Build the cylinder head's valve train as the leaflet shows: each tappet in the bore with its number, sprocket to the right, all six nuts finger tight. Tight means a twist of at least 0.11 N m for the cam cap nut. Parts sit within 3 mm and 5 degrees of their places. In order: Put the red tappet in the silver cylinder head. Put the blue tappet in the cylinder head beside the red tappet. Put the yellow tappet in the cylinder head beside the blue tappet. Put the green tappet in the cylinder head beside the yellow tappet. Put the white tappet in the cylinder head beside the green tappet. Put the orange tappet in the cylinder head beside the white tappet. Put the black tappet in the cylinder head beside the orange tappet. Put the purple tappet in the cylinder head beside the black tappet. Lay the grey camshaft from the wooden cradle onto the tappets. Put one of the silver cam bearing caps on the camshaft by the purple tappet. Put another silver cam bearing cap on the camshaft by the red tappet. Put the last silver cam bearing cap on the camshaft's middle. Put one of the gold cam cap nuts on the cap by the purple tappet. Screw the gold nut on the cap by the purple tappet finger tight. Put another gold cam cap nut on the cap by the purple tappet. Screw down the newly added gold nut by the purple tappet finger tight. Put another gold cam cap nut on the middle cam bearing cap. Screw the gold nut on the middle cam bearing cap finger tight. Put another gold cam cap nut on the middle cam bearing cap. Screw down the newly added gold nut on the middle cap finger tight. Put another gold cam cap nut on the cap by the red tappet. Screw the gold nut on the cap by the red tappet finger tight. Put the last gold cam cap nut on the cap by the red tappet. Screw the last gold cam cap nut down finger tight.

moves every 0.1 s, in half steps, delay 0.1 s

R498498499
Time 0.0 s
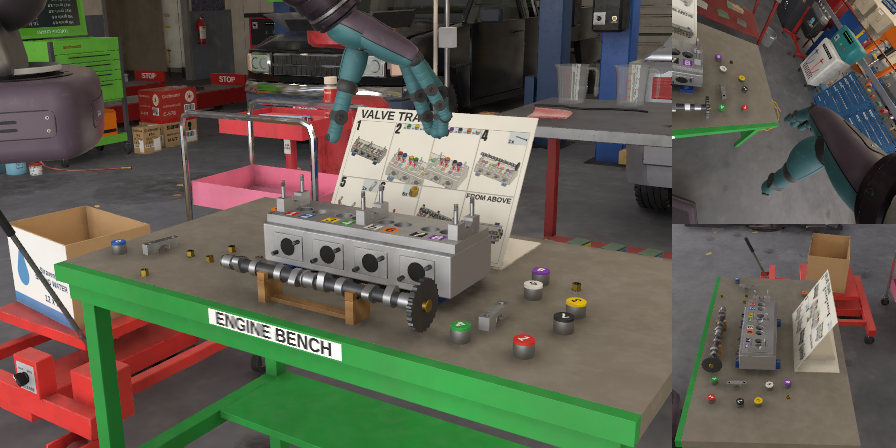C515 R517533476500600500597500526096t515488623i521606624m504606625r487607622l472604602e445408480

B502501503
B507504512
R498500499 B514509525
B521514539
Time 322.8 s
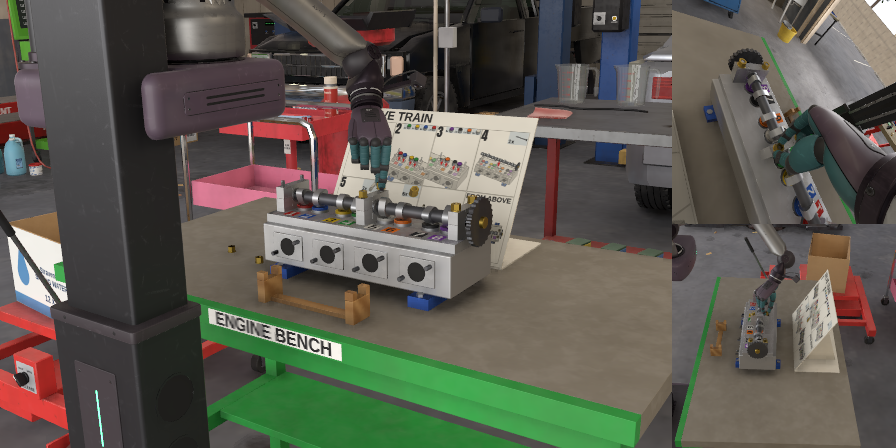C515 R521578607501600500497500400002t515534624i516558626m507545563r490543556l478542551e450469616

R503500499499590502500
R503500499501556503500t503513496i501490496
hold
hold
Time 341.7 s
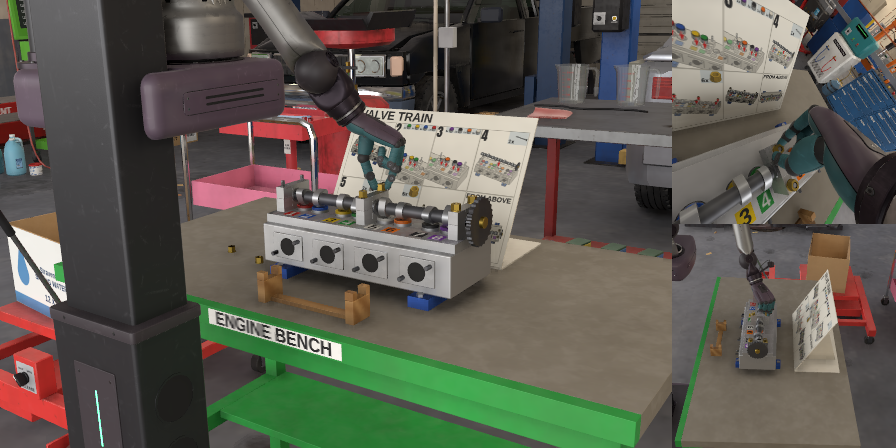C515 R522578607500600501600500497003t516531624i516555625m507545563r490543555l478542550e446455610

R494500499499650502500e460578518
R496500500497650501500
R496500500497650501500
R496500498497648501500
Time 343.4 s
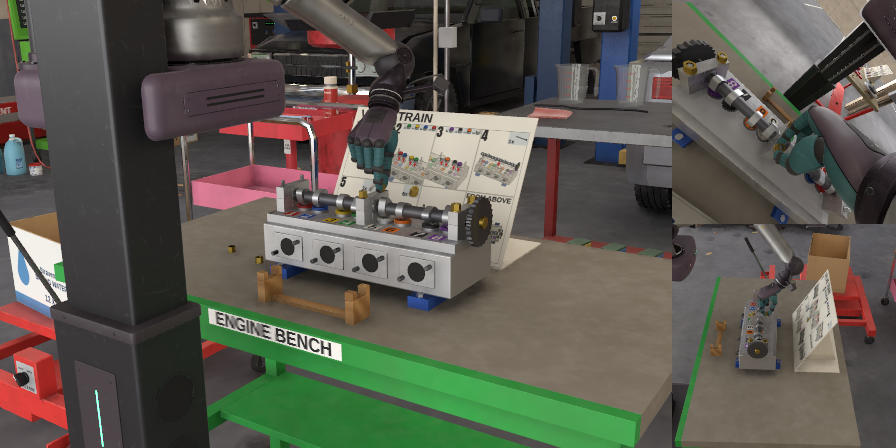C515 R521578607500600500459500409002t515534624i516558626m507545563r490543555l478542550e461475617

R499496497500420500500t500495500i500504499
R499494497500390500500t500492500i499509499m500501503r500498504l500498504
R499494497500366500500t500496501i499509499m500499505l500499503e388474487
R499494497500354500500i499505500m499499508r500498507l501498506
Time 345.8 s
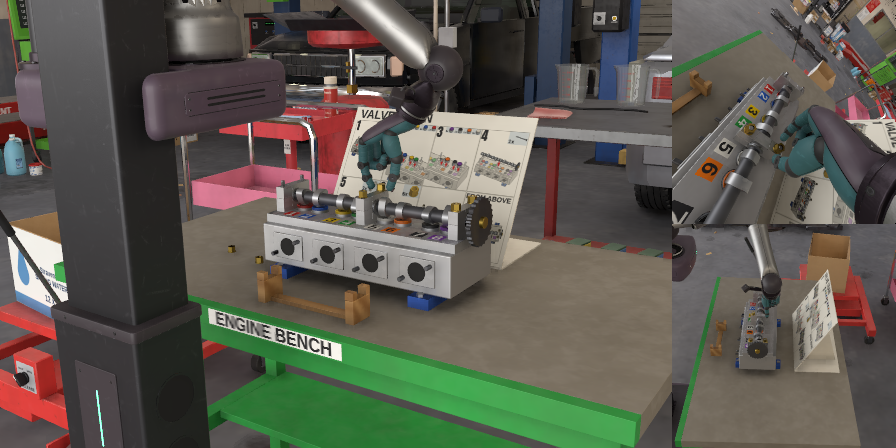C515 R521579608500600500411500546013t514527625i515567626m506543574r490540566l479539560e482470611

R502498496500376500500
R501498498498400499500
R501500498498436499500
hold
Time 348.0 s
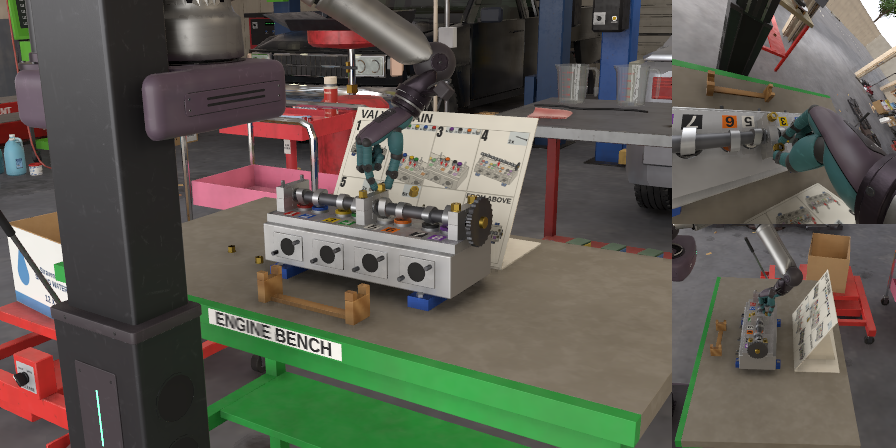C515 R521578607500600500404500471004t515533625i516559626m506543574r490540566l479539560e476476614

R501500498502582501500t502517494i502488495m500500497r500500497l500500497
R501500498502606501500t503518494i503486495l501500497
R501498498500624500500m500500497r500500497e529464483
R499498497500634500500i502486495m500500497r500500497l501501498
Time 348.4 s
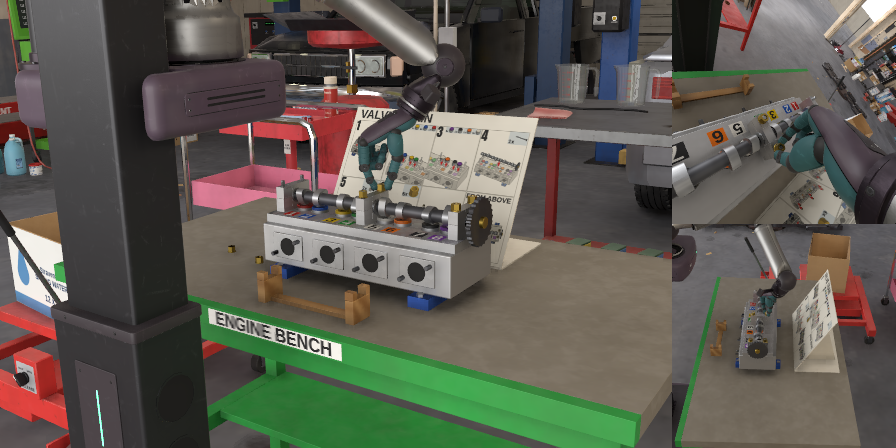C515 R521579607500600500401500512001t514535625i516558625m506544572r490540563l479539557e481473612

R499498497500638500500m500500497l500500498
R499498497501640498500t505516495m500500497r500500497l500500498e498452486
R499498497501642498500m500500497r500500497l500500498
R499498497501642498500e468450493
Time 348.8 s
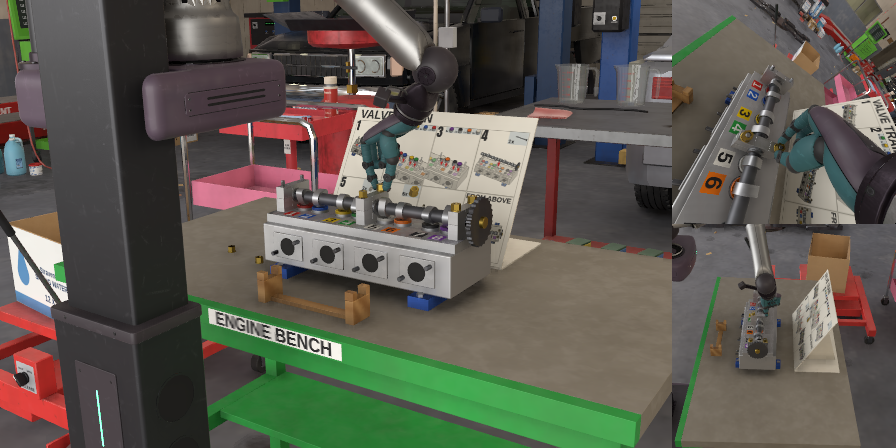C515 R521579607500600500438500578001t513535625i516558626m506544569r491540560l479540555e483465610

R499498497501642498500m500500497r499501498l500501498
R499498497500642500500e437454500
R499498497500642500500
R500498496500642500500t509517494i501488495m500501498r500501499l500501498e402466505
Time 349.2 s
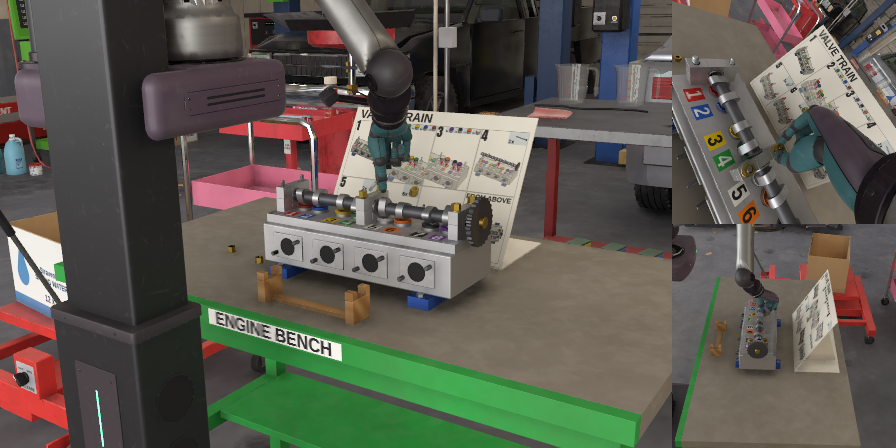C515 R521579608500600500514500599001t511534625i517557625m506544565r490541558l479541553e477457609

R500498496499640497500
R498498495499640497500
R497498496499638497500i502488496m500500499r500501499
R497498496500636500500
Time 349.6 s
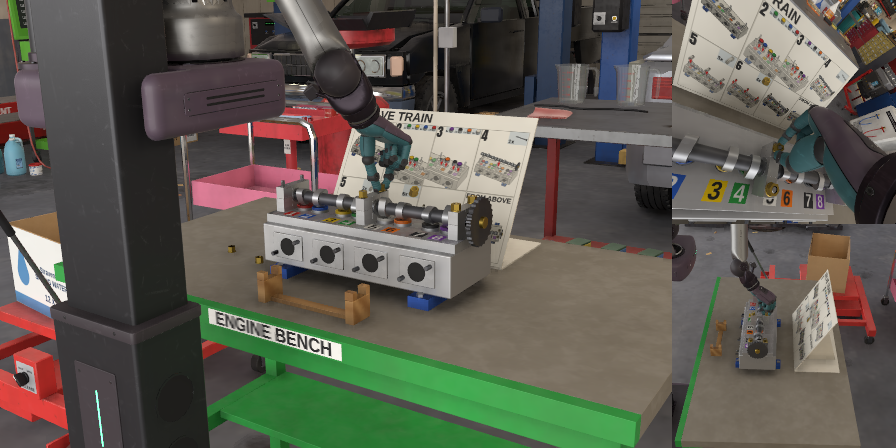C515 R522578607500600500581500559002t515534625i516557625m506545563r490541557l478542551e461452609

R496498498500632500500
R496498500500622500500e377566510
R496498503500604500500
R496498503498580499500
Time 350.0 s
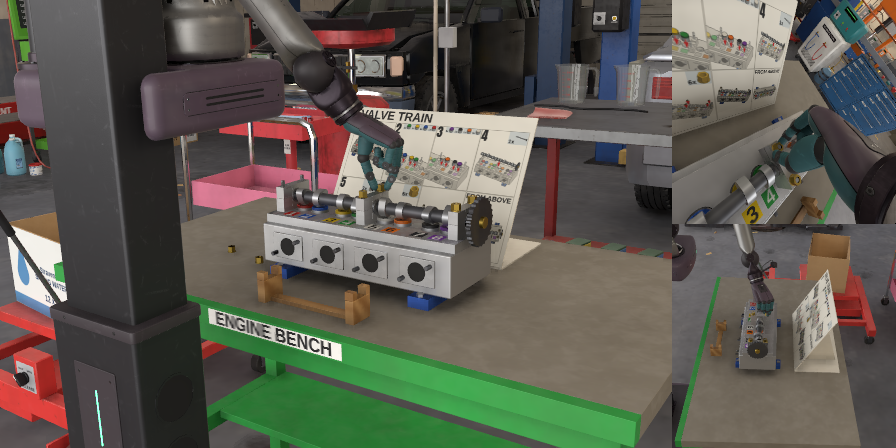C515 R521579607500600500599500486002t517534625i516557625m506545563r490542556l478542551e440457610

R499498502498550499500
hold
hold
Rt502516495i502486495r500501499
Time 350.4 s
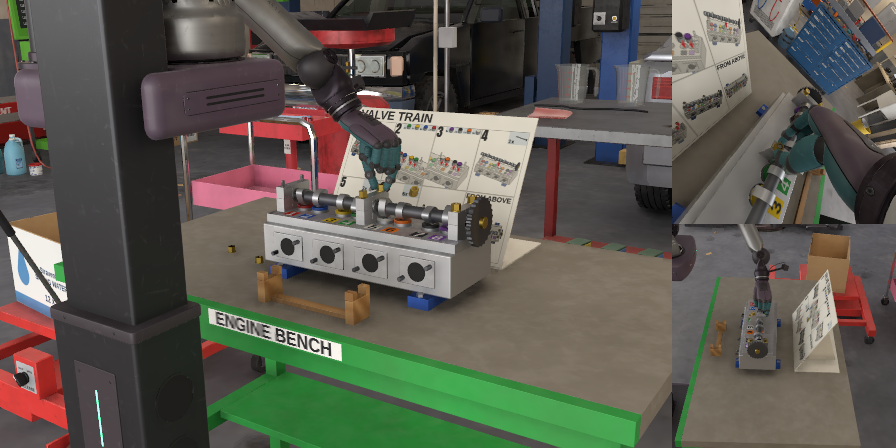C515 R521579607500600500588500452002t516535624i516558626m506545563r490542556l478542551e433465612

hold
hold
R499498497500528500500t504524491i504478491m500500501r500500501
R499498497500556500500t505532485i506470485
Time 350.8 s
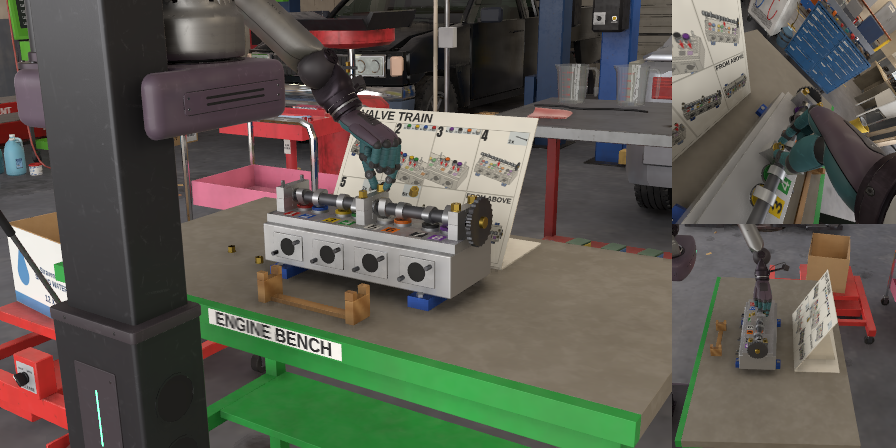C515 R521579607500600500587500451002t515535624i516558626m506545563r490543556l478542551e433465612

R499498497500580500500t505533484i506470484r499500500
R499498497500588500500t506532485i506469484m500500499
R499498497500584500500i506469484
R499498497500578500500t507532485
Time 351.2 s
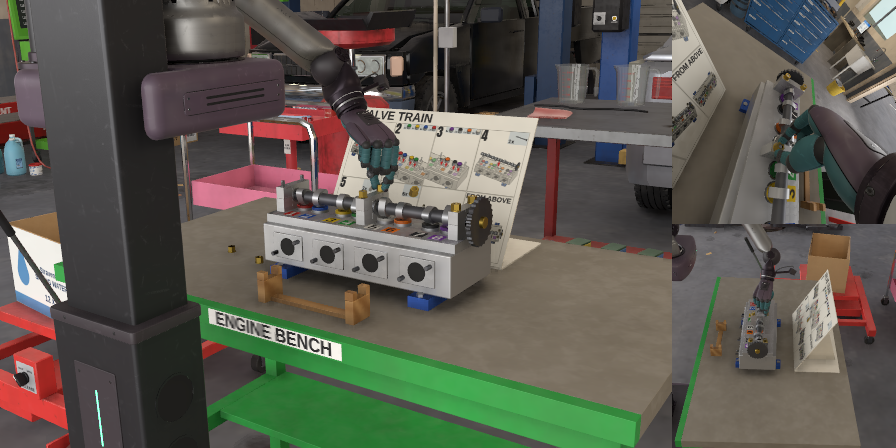C515 R521579607501600500559500419001t514536624i516558625m506545563r490543556l478542551e434471614

R499498497500568500500
R499498497502560501500
R496498498502552501500
R496498498501544503500t510533484
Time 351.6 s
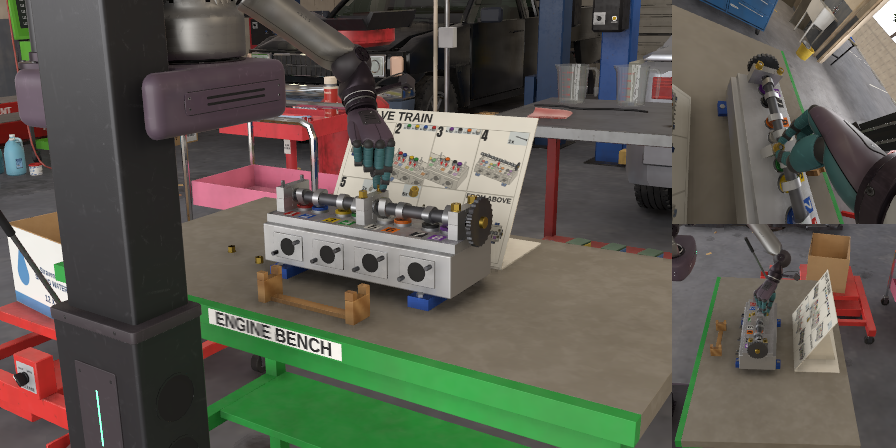C515 R521579607501600500524500403000t511536624i516558625m506545563r489543556l478542551e441475616

R496498498499534502500
R496498498499528502500
R496498498502524501500t513533485
R496498498502520501500
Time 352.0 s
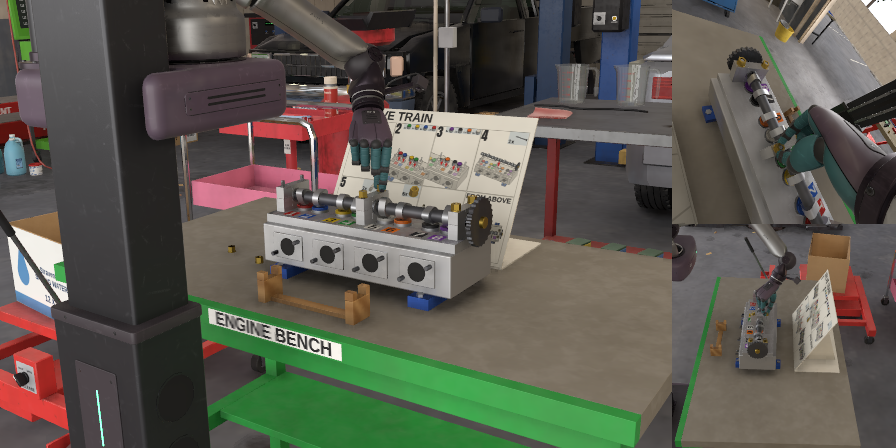C515 R521579607501600499504499400000t510536624i516557625m506545563r489543556l478542551e446476617

R496498498502516501500
R496498498502514501500
R496498498502514501500
R496498498501512503500t515533484i506471485
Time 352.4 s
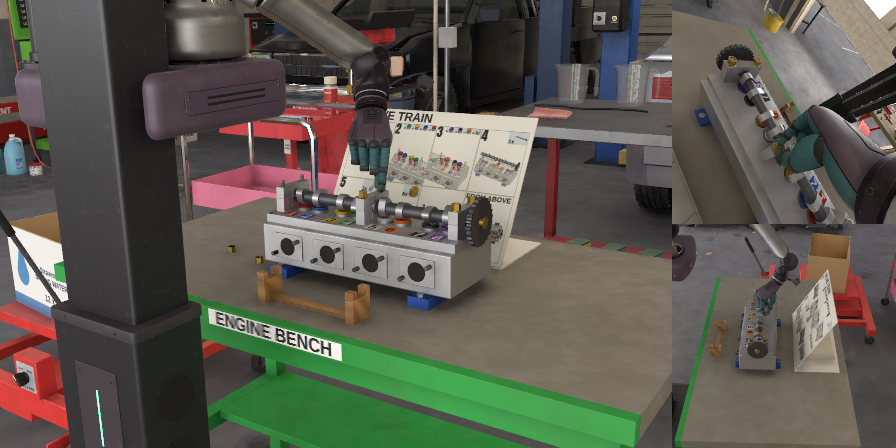C515 R521578607501600500494500400000t510536624i517557625m506545563r489543556l478542551e449476617

R496498498501510503500
R496498498500508500500
R498498499500506500500
R508498497501506498500
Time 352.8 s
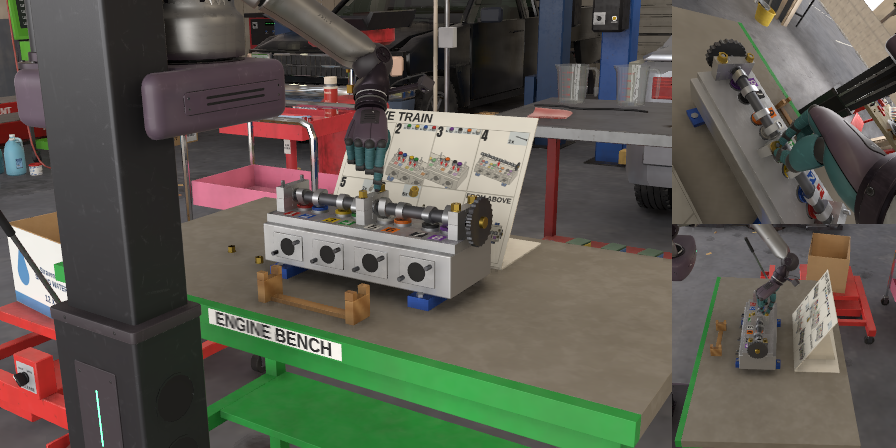C515 R519579608500600500488500401000t517538624i516556625m506545563r489543556l478542551e450476617

R512498495500506500500t507530485i506473486
R512498495501506498500
R512498495501506498500
hold
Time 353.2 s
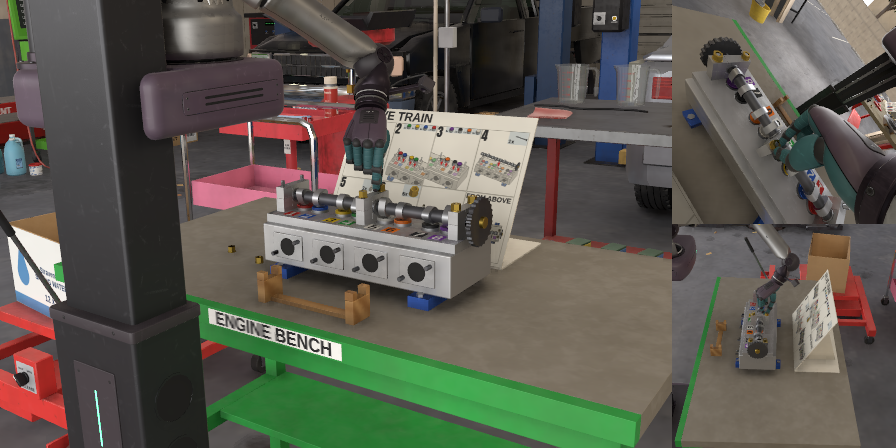C515 R519579608499600499485499401000t517539624i516556625m506545562r489543556l478542551e451476617

hold
R512498493501502498500
hold
R512498493501500498500
